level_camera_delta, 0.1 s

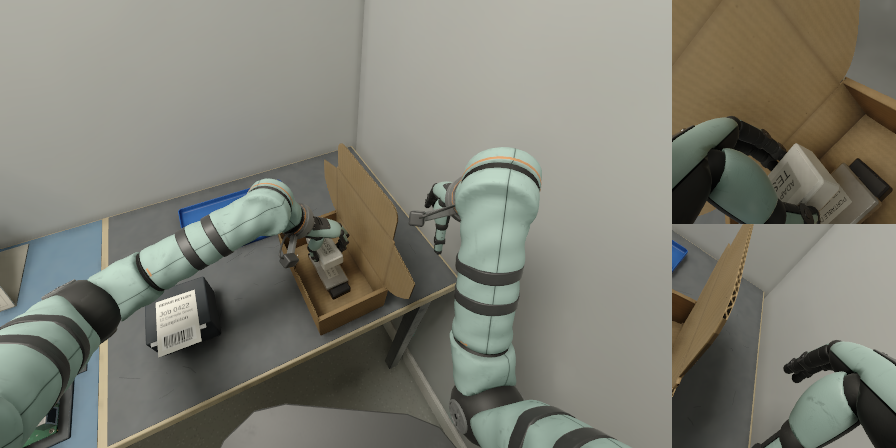R 168 411 333, 0 100 0, 7 0 100, 81, tips 13 -10 103, 18 89 104, 3 90 105. L -18 540 363, 0 100 0, -90 0 -44, 40, tips 13 -12 105, 17 -65 105, 3 -65 105. Base. Camera 657, 0 77 63, 100 0 0

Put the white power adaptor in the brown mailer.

R500500500 L505515501500503500485t502471492i500520495m500512497 B500500500
